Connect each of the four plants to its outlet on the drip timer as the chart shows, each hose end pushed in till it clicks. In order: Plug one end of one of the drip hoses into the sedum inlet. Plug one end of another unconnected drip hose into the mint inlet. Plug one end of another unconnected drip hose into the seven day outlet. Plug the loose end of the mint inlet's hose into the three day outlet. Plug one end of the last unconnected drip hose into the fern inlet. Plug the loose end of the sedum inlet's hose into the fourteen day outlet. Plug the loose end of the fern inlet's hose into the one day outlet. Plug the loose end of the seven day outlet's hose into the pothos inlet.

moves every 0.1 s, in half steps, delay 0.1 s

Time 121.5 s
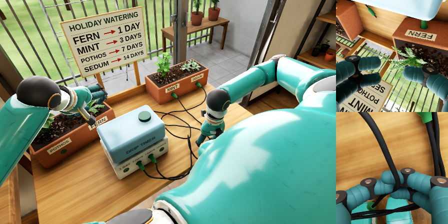C544 R539652360500600500593500536000t500495627i512496626m488504629e601592400 L439599361501573568423544455026t500522630i512479630m488479630e413586257

hold
R500494498t500512492
R501488496t500508495i500499499m500491496
Rt500500499i500508502m500500499
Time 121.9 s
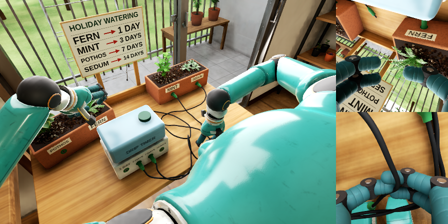C544 R539652359500600500593500536000t500495627i512496626m488504629e601591401 L439599361501573568423544455026t500522630i512479630m488479630e413586257

Rt500493502i500515504m500507501
R502500500t500492502m500508501
Rt500491503i500515504m500509502
Ri500507502m500505501
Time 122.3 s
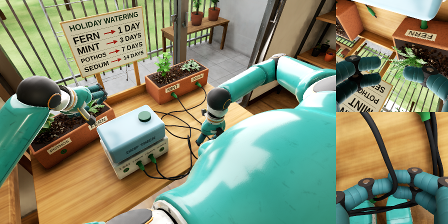C544 R539651359500600500593500536000t500490628i512506629m488508630e601591401 L439599361501573568423544455026t500522630i512479630m488479630e413586257

Rt500499500i500502500m500502500
Ri500499500m500499500
Ri500499500m500499500
hold
